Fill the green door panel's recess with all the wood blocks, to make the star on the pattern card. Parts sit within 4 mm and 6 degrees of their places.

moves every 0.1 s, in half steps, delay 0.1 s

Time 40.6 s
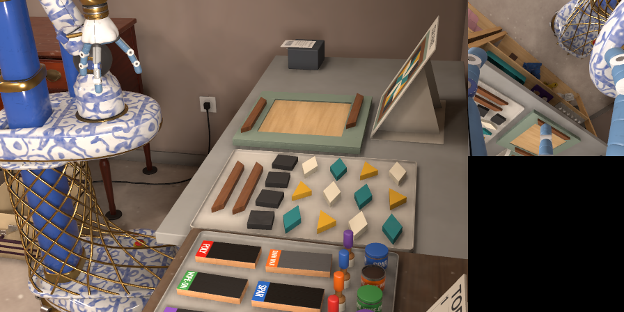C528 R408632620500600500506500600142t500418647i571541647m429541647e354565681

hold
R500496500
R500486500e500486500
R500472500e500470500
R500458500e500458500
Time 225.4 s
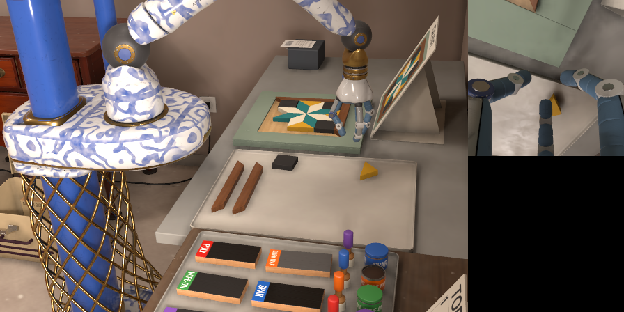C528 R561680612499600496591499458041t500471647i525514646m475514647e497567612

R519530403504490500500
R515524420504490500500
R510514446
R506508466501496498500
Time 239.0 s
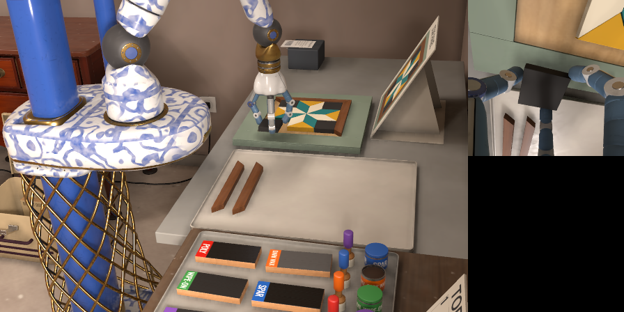C528 R509680641501600500584499446062t500462647i534519647m466520647e474545627

R487516553
R493508531
R497504514
hold
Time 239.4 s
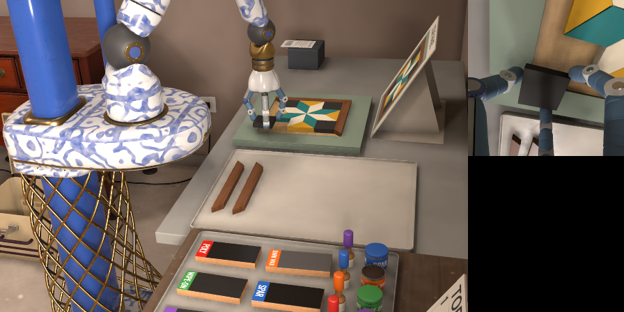C528 R505684654501600500586499448062t500462647i534519647m466520647e473548635

hold
R500498500
hold
hold
R500506500500498500500
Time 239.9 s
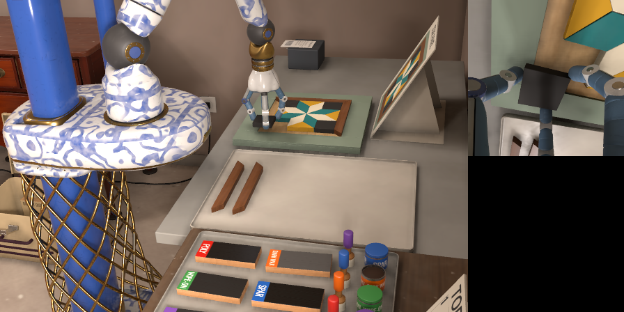C528 R505684655501600500586500448062t500462647i534519647m466520647e473548635

R500514500
R500516500
R498516499
R500510500
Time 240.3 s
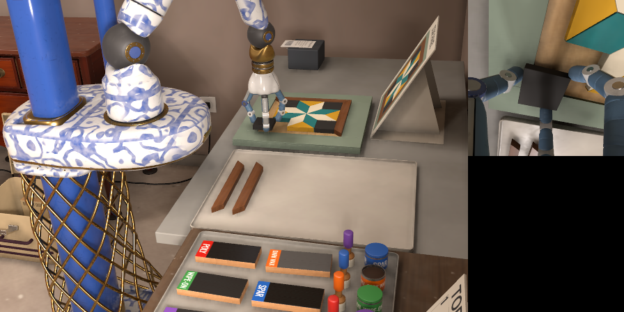C528 R505686655501600500586500449062t500462647i534519647m466520647e475550636

R500506500i497499499m503499499
Rt500501500i499499500m501500500
Rt500499500i501500500m499500500
Rt500498500i501500500m499500500
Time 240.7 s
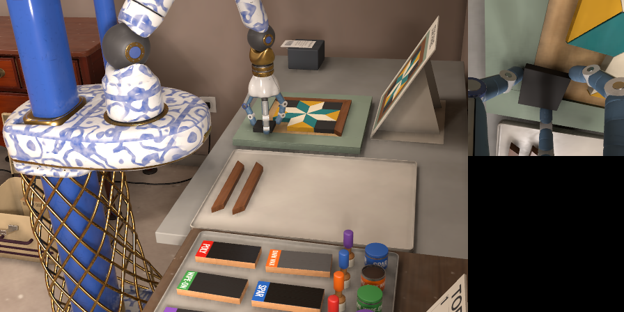C528 R505688655501600500586500449063t500462647i535520647m466520647e476551637

Rt500498500i502501500m498501500
Rt500497500i502501500m498501500
Rt500497500i502501500m498501500
Ri500501500
hold
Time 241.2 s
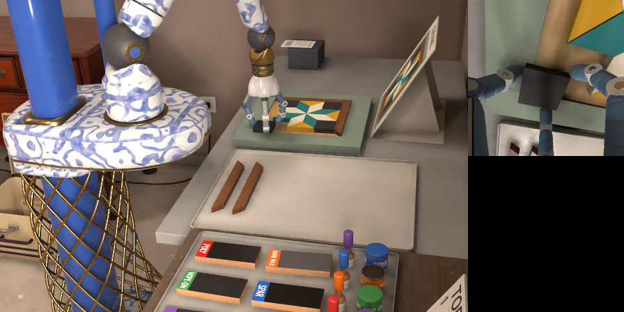C528 R505688655501600500586500449069t500458647i537521647m463521647e476551637

R499500497503500493500
R497498497508500484500m500500499
R497494497511500481500
R500494500511500483500t500501500
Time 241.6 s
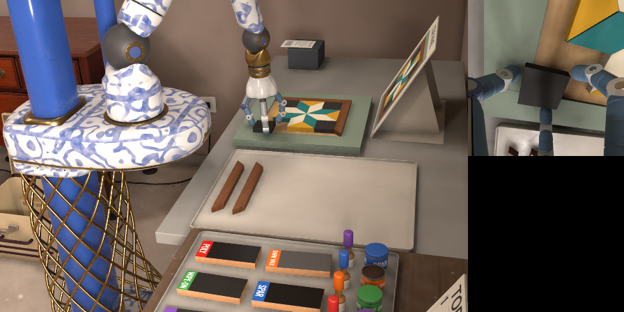C528 R505688654508600504586495449069t500457647i537521647m463521647e475550637

R509498503506500489500
R518498509
R521500512
R519500511
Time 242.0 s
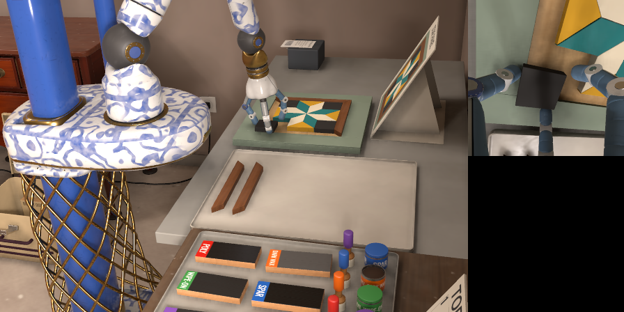C528 R508687656514599508585492449069t500458647i537521647m463521646e474549636

R519500511
R522500510
R522500510
R521498512
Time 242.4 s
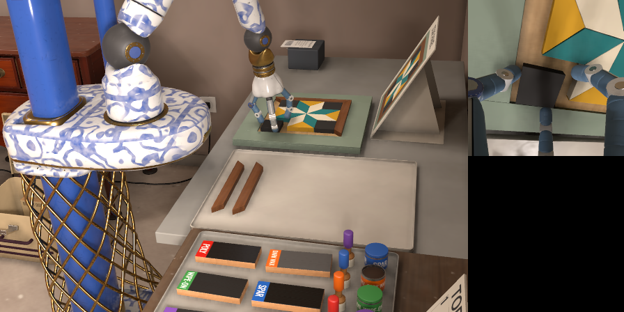C528 R512687658514599508585492449069t500458647i537521647m463521646e475550637

R519498511
R518500509
R512500507
R507500505
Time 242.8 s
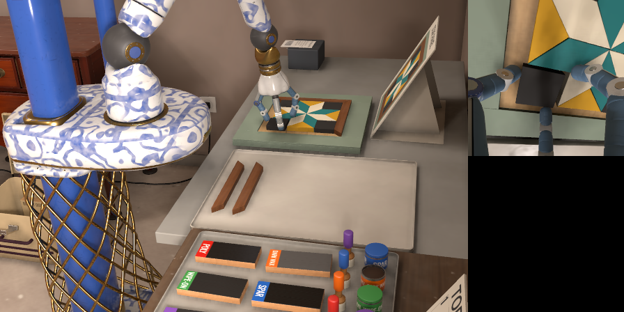C528 R516687660514599508585492449069t500458647i537521647m463521646e476551637

hold
hold
hold
R497494497
R496488494
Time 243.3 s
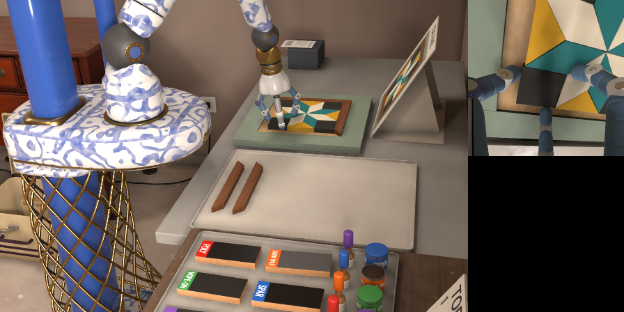C528 R516687661514599508585492449069t500458647i537521647m463521646e477552637

R495478496
R498470499499500502500
R502458501493500514500
R504454501483500528500
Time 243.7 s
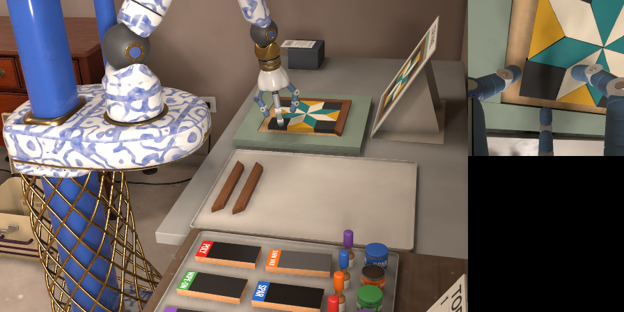C528 R516683660514599508585492449069t500458647i537521647m463521646e474549636

R504468501487500523500
hold
hold
R498498499
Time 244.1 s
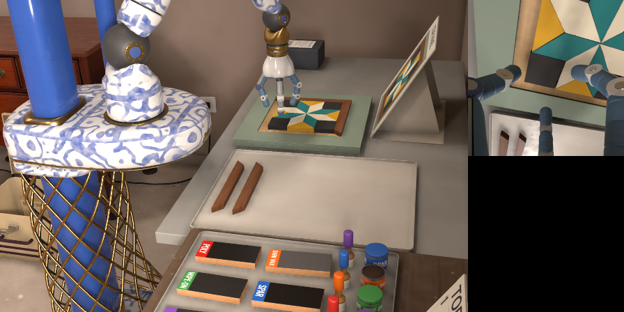C528 R516677660500600500586500449069t500458647i537521647m463521646e474548635

hold
B496503500
B489509500
R499500502 B481515500
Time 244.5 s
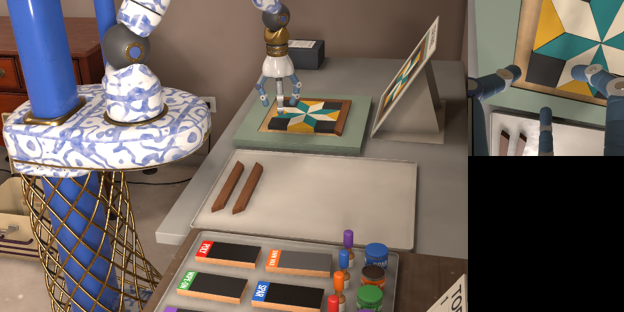C528 R515676660500600500586500449069t500458647i537521647m463521646e473548636

B475519500
B471522499
B470523499
B471522500
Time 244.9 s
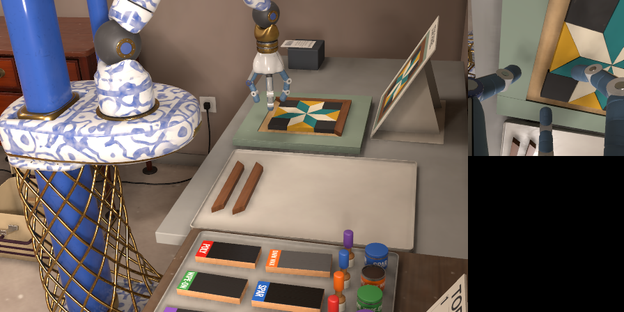C528 R508676670500600500586500449069t500458647i537521647m463521646e466548646

B475519500
B481515500
B488509500
hold
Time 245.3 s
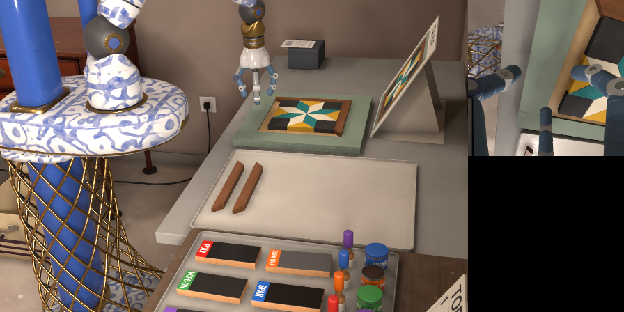C528 R500676681500600500586500449069t500458647i537521647m463521646e458548656

hold
hold
hold
hold
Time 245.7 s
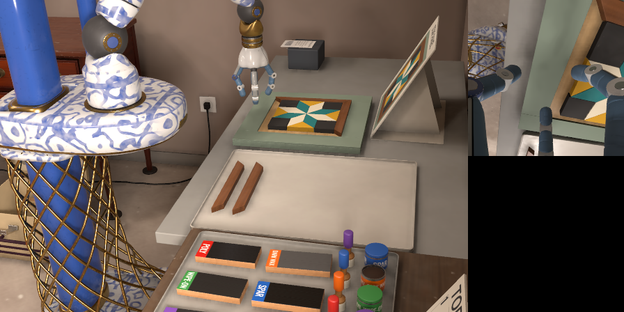C528 R499677682500600500586500449069t500458647i537521647m463521646e457548657

hold
R499500487500496500500t500502500i499499500
R496502471500488500500t500508500i494496500m505497501
R495506445500480500500i490494500m510494501
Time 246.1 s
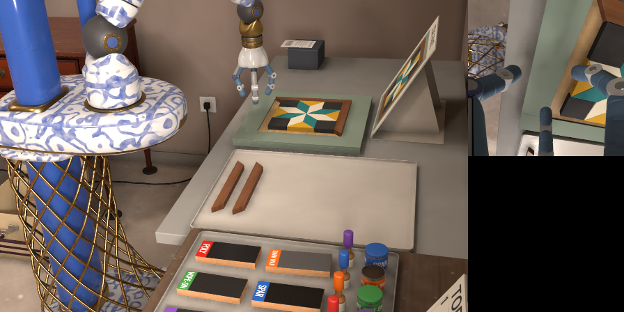C528 R499677681500600500586500450068t500458647i536521647m463521646e457548657

R493508423500472500500t500506500i495497500
R490510400500464500500t500505500i495497500m505497500
R488510384500458500500t500504499i497498499m503499499
R486510377499454502500t500505498i494497498m504498498
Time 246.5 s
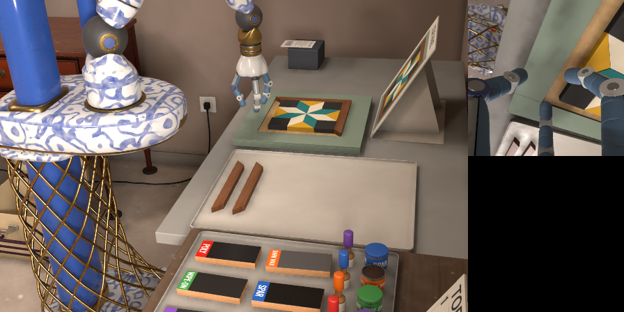C528 R498678666501600501595500468050t500467647i529517647m472516647e459546647

R486512377497454501500t500501500i499500500m501500500
R489512376498454499500
R488512378500456500500
R486512377499456502500
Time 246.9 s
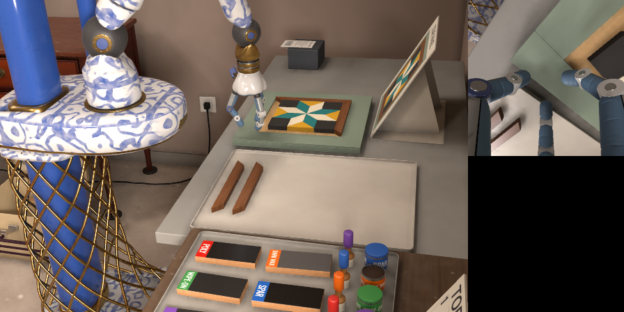C528 R496681640501600501600499501045t500470647i526515646m474515646e461545630

R488512378497456501500
R486512377498454499500
R487512375498454499500
R487510375498454499500
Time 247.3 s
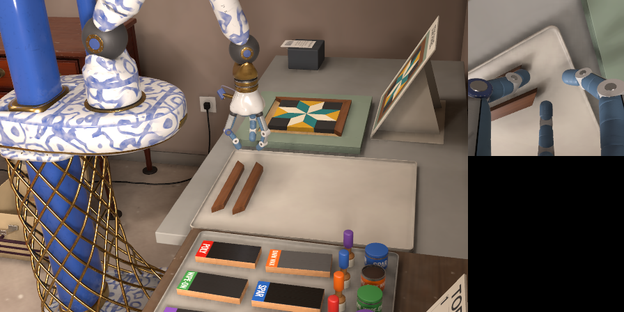C528 R493683614500600501594499534046t500469647i527516647m473516647e459546610

R488510383497456501500
R489510393497462501500
R491508416500470500500
R494504442500478500500
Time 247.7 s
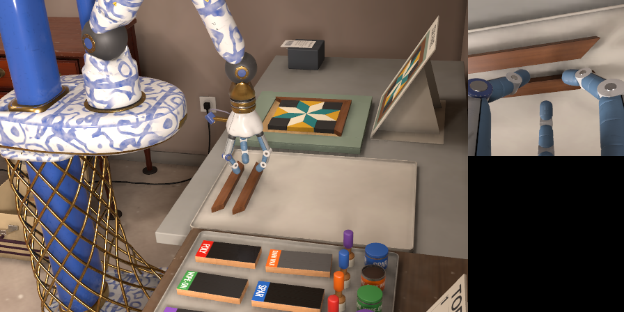C528 R491686589500600500579500561046t500469647i527516647m473516647e454550592

R494504464498486499500
R497502484
hold
hold
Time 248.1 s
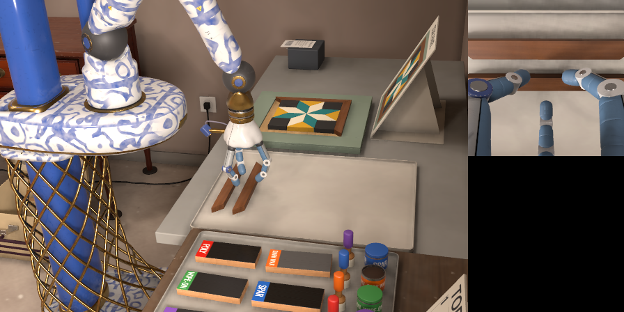C528 R490687580501600500571499570046t500469647i527516647m473516647e451552586

hold
R502510501
R504520501
R504524501
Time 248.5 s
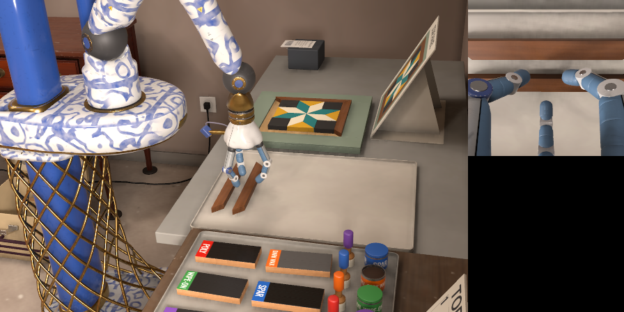C528 R490688580500600500571500570046t500469647i527516647m473516647e452553586

R500522500
R498516499
R500510500t500503500i498498500m503498500
Rt500506500i496497500m505497500
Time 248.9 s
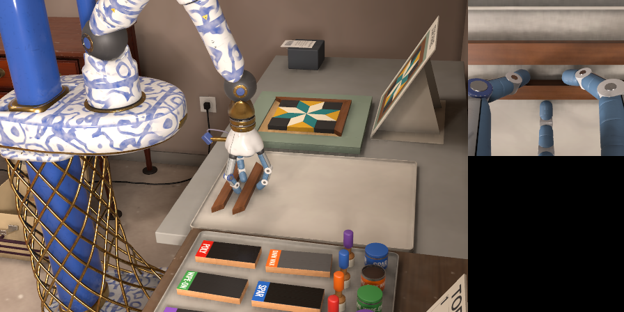C528 R491692580500600500571500570046t500470647i527516647m473516647e455556585

Ri496497500
Rt500506500i495498500m505497500
Ri495498500m505497500
Rt500502499i498499499m502499499
